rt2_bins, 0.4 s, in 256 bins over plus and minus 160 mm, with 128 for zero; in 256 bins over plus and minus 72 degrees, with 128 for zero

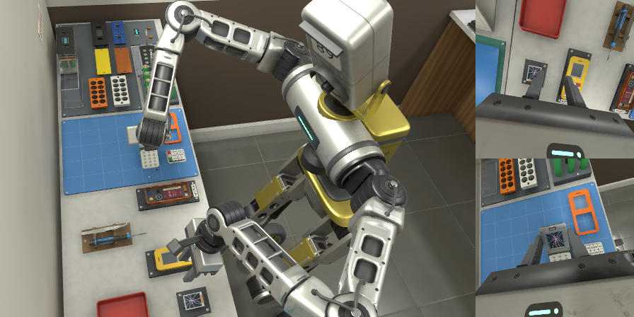R 432 -262 69, -5 -64 -77, -100 8 0, 48. L 438 164 94, 34 -3 -94, -8 -100 0, 40. Base. Camera 572 534 1006, -30 -54 -78, -93 34 12

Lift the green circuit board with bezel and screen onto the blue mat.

0 127 108 128 128 128 128 158 129 128 128 128 128 128 162 128 128 128
